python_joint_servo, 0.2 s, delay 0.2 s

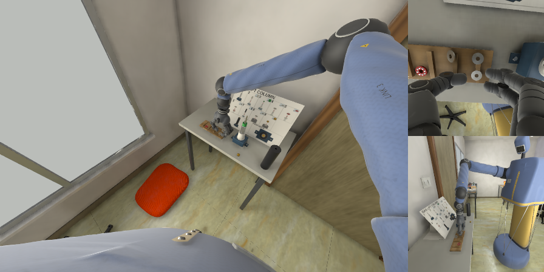R joints 103 2 -126 85 -56 15 -74, 790 111 29, 0 -1 -100, -38 -92 1, 33, tips 0 -29 158, 15 27 160, -15 27 160. Torso joints 663. Base. Camera 133 22 717, 64 20 -74, 30 -95 0
arm.servo_j([1.793, 0.028, -2.202, 1.483, -0.973, 0.269, -1.285])
arm.gripper.move(0.033)
arm.move_thumb(0.000, -0.029, 0.158)
arm.move_index(0.015, 0.027, 0.160)
arm.move_middle(-0.015, 0.027, 0.160)
torso.move(0.663)
base.move(0.000, 0.000, 0.000)

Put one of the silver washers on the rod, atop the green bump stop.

arm.servo_j([1.781, 0.026, -2.206, 1.478, -0.967, 0.260, -1.286])
arm.move_middle(-0.015, 0.026, 0.160)
